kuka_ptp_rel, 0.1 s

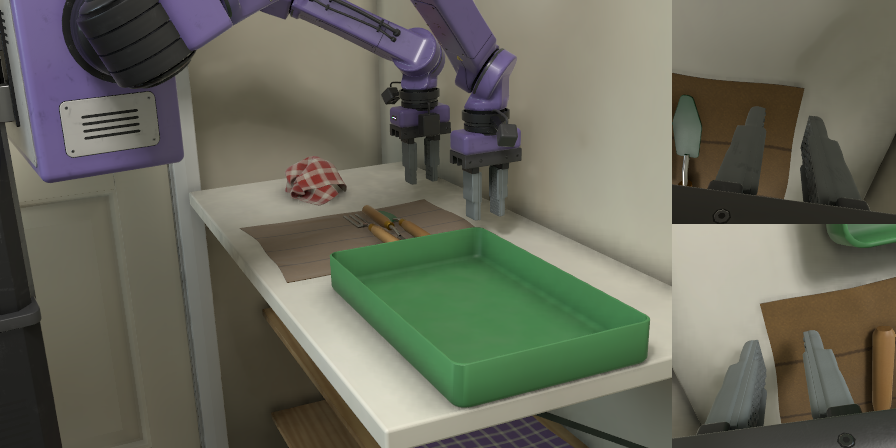R joints 117 0 16 73 -6 -54 -46, 590 -153 52, 0 0 -100, -99 13 0, 31. L joints 101 0 39 51 -24 -73 -43, 623 70 54, 0 0 -100, 99 -13 0, 30. Torso joints 752. Base. Camera -156 -1108 426, 43 85 -31, 88 -47 -5

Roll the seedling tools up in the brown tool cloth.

R: PTP_REL {A1 -2.01, A2 -0.15, A3 -0.29, A4 -1.17, A5 -0.45, A6 1.02, A7 -0.47}
L: PTP_REL {A1 -2.09, A2 -0.90, A3 -0.39, A4 -1.82, A5 -0.40, A6 0.83, A7 -0.52}
